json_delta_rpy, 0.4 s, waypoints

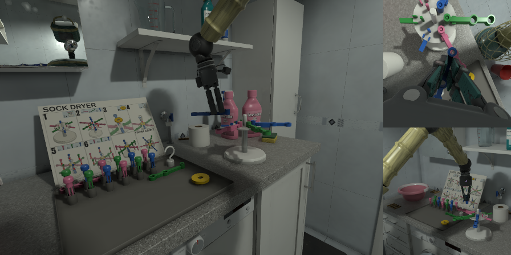R 772 -327 219, -17 -14 -98, -64 77 0, 11. Base. Camera 326 224 307, 71 -67 -22, -69 -72 -5

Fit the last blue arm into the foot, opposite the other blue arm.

{"arm": {"position": {"x": 16.9, "y": -73.9, "z": -4.3}, "rotation": {"roll": -0.8, "pitch": -0.2, "yaw": -10.9}, "grip": 0.00}, "base": {"forward": 0.1, "left": 0.0, "turn_left": 0.0}}
